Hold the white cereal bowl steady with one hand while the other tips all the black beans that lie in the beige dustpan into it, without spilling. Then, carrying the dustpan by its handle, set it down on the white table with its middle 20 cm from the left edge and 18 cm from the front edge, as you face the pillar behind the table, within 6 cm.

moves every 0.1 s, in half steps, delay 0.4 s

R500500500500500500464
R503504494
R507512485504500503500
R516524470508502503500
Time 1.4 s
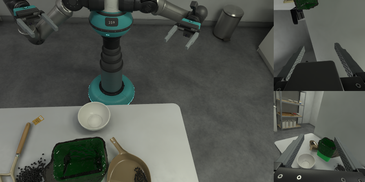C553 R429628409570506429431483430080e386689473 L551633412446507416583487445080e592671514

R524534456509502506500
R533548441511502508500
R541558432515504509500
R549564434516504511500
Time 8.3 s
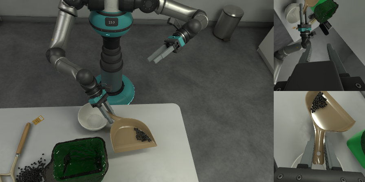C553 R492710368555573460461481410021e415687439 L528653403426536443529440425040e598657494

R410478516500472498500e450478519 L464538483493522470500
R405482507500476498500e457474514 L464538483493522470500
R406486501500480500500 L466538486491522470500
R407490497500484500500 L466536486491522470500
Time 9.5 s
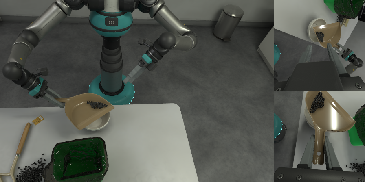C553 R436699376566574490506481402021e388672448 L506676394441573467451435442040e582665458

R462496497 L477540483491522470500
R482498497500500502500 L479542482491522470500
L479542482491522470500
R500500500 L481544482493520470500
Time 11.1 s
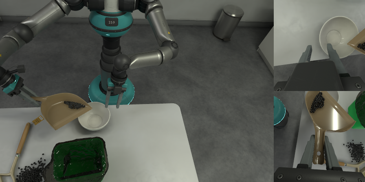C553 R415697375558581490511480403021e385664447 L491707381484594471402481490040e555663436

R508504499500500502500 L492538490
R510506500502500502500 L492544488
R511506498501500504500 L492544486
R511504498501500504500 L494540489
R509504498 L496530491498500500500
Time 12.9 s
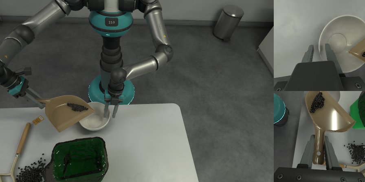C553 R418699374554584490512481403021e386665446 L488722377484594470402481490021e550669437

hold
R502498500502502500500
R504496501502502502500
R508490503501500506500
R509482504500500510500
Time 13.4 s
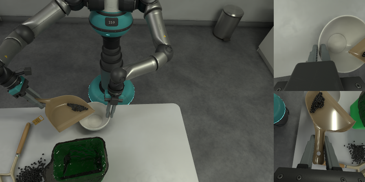C553 R418699374554584490512481403021e386665446 L488722377484594470402481490009e550669437

R511478504501502514500
R515474505501502516500
R517474505501502516500
R515474505503502517500
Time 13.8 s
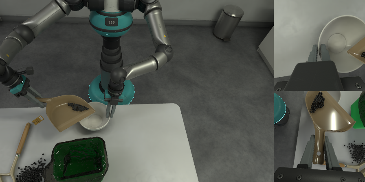C553 R419698374551586490512482402021e386665445 L488722377484594470402481490009e550669437

R514476503503500515500
R514482503502500513500
R514484501502502511500
R512486500502502511500
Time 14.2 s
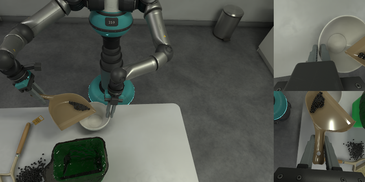C553 R423691376538592491512485402021e387661443 L488722377484594470402481490009e550669437

R512486500502500511500e506480487
R510488500502500511500e504476489
R510486500502502511500e508482487
R512486500502502511500e510484488
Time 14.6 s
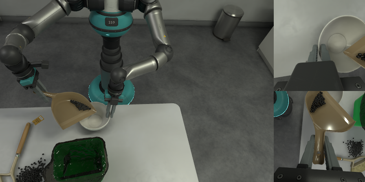C553 R426688376529595492512488401021e390659439 L488722377484594470402481490009e550669437

R512488500500502510500e508484489
R512488500500500510500e510484488
R514488501501500508500e510484488
R514488501501502508500e510482488
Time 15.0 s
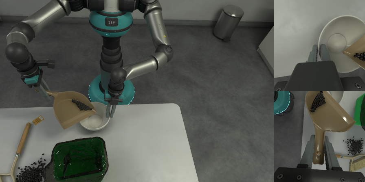C553 R428685376520598494512491401021e392655436 L488722377484594470402481490009e550669437

R512490502500502510500e510484490
R512490500500500510500e512482488
R512490500501500508500e512484488
R510490500501500508500e510484492
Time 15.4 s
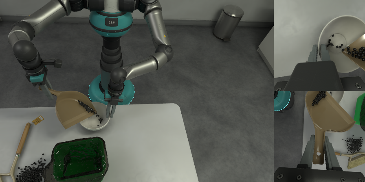C553 R431683376513599494512492401021e394651434 L488722377484594470402481490009e550669437

R506494501501500506500e505484495
R506496501e503488496
R502498500502502502500e502494498
Re502494498
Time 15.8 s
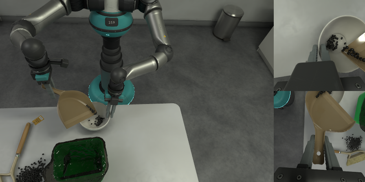C553 R433681376505600494512494401021e396647431 L488722377484594470402481490009e550669437

R500500500500500500500
R500500500
hold
hold
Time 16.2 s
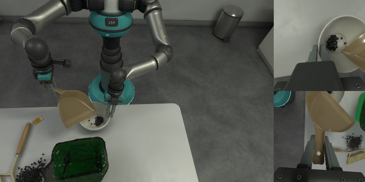C553 R434680376503600495512495401021e397645431 L488722377484594470402481490009e550669437

hold
R498500500500500498500 L500500502500500500527
R492502499501500496500e491496506
R484506497501500492500e481490513
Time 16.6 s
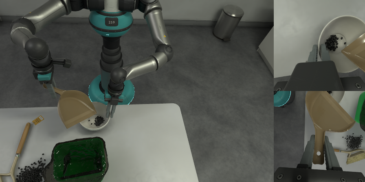C553 R434680376503600495512495401021e397645431 L488722377484594470402481490009e550669437

R478506496502500488500
R472508495503500486500 L500494500
R469510494503500484500 L502486502
R467510492503500484500 L504472509
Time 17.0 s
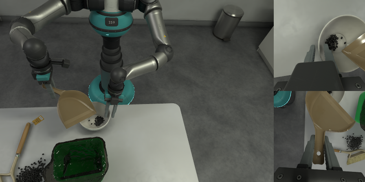C553 R432681376506600496512495401021e395644432 L488722377484594470402481490031e550669437

R469510494503500484500 L510458514
R478512496503500484500 L518442515500494500500e518482499
R492512499503502482500 L527432517500490500526e524480502
R518516503504504478500 L544432516502486500500
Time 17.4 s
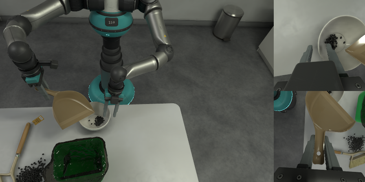C553 R426683374518598498511496401021e391645435 L489719378484594470402481490036e551668437

R548522507504506476500 L563434514502482500500
R577526512503508474500 L578444508500480500500
R597528514503510472500 L589452502500480500500
R603528515503512474500 L596460497502482500500
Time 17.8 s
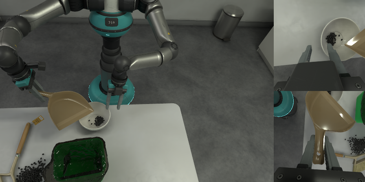C553 R424686374531595500509497401021e389648437 L495705382486594469403481483050e557663437

R606528511502514476500 L598468496502486500500
R604532509502518476500 L600472496500488500500
R602534507502520478500 L601474494500488500500
R601534504499520484500 L601478492500488498500
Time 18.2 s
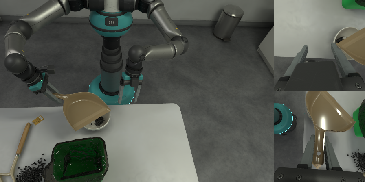C553 R444692376549587499502498400021e389655438 L514695382491594468407480469062e569658442

R600534500498520487500 L601482490500488498500
R600534498499522492500 L605484491500490500500
R596534495499522496500 L601484490500490500500
R599536492498522498500 L604484489500490500500
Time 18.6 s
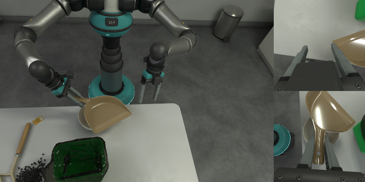C553 R466699378560579492487499401021e393663438 L535689380494594467410481461062e579654450

R596536489500524498500 L599486490500492500500
R594540487500524500500 L591488490500492500500
R590542484498524500500 L579490492500494500500
R589544482498524500500 L556494494498496498500
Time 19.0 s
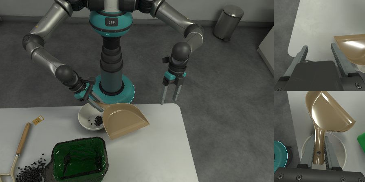C553 R488707376561577481471500404021e402669434 L558685378496594467413481454062e585651456

R581544482500524500500 L533498498498496498500
R566544484500520500500 L516498499
R547540486498516500500
R526530491498510500500
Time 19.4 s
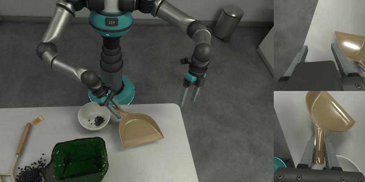C553 R508716373557576470454500411021e418675429 L575683376498594467415481451062e587648459

R513522496
R504514499
R500508500
R498504500
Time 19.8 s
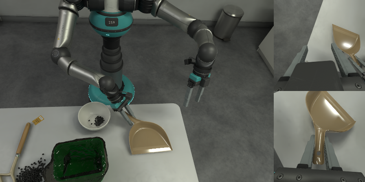C553 R519724370554576464444500417021e431679429 L577683376499594467416481450062e587648459

hold
R498502500
hold
R498502500502502502523
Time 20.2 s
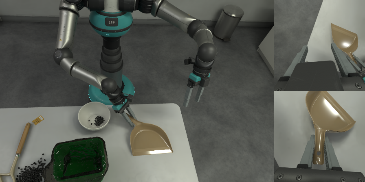C553 R520726370554576463444500417021e432679429 L577683376499594467416481450062e587648459

hold
hold
hold
hold
hold
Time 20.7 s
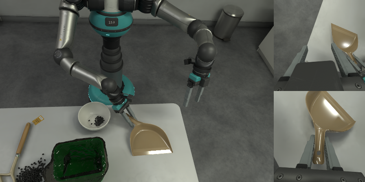C553 R520726370553577463443500418032e432679429 L577683376499594467416481450062e587648459

hold
R497494504
R491486506
R482474511
R475462516500500500518
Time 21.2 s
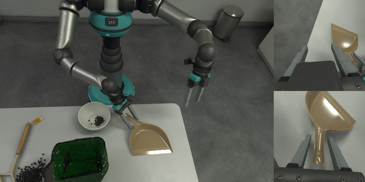C553 R520726370553577463443500418044e432679429 L577683376499594467416481450062e587648459

R470446521
R465434522
R468432521
R472438517
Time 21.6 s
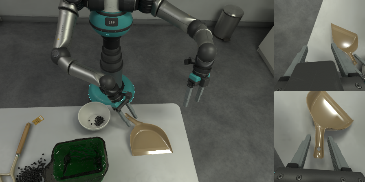C553 R516721372553576463443499418048e427678429 L577683376499594467416481450062e587648459

R481456513
R488472508
R495486503
hold
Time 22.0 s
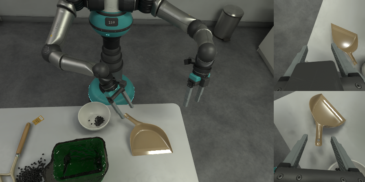C553 R509707377553576463443499418062e418673429 L577683376499594467416481450062e587648459

R500500500
hold
hold
hold
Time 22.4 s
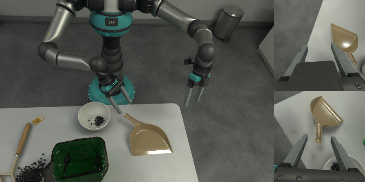C553 R508703378553576463443500418062e416672428 L577683376499594467416481450062e587648459

hold
hold
hold
hold
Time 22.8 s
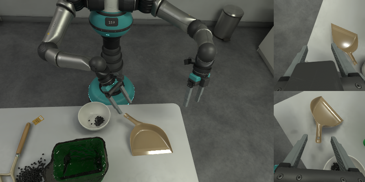C553 R508703378553576463443500418062e416672428 L577683376499594467416481450062e587648459

hold
hold
hold
hold
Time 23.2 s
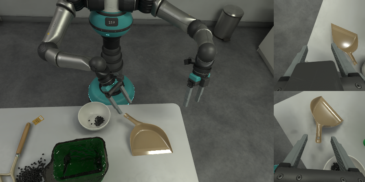C553 R508703378553576463443500418062e416672428 L577683376499594467416481450062e587648459

done
